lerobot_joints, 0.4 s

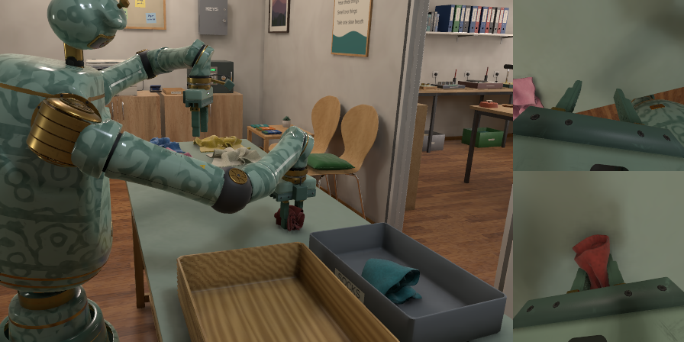R joints 76 8 -58 64 100 -125 -8, 599 -71 14, -1 2 -100, 99 14 0, 26. L joints 123 51 -92 121 148 -118 81, 420 206 211, 1 0 -100, -50 -87 -1, 60. Torso joints 247. Base. Camera 162 -1093 469, 30 91 -28, 95 -31 2
{"right_j1.pos": 76.0, "right_j2.pos": 8.3, "right_j3.pos": -58.0, "right_j4.pos": 64.4, "right_j5.pos": 99.5, "right_j6.pos": -125.3, "right_j7.pos": -8.5, "right_grip.pos": 23, "left_j1.pos": 122.8, "left_j2.pos": 50.9, "left_j3.pos": -91.8, "left_j4.pos": 121.1, "left_j5.pos": 148.1, "left_j6.pos": -117.7, "left_j7.pos": 80.7, "left_grip.pos": 54, "t1.pos": 247.1, "forward.pos": 0.0, "left.pos": 0.0, "turn_left.pos": 0.0}

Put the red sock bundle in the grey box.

{"right_j1.pos": 77.5, "right_j2.pos": 9.1, "right_j3.pos": -58.1, "right_j4.pos": 65.9, "right_j5.pos": 102.8, "right_j6.pos": -127.9, "right_j7.pos": -6.0, "right_grip.pos": 21, "left_j1.pos": 122.8, "left_j2.pos": 50.9, "left_j3.pos": -91.8, "left_j4.pos": 121.2, "left_j5.pos": 148.1, "left_j6.pos": -117.7, "left_j7.pos": 80.8, "left_grip.pos": 54, "t1.pos": 247.0, "forward.pos": 0.0, "left.pos": -0.1, "turn_left.pos": 0.0}
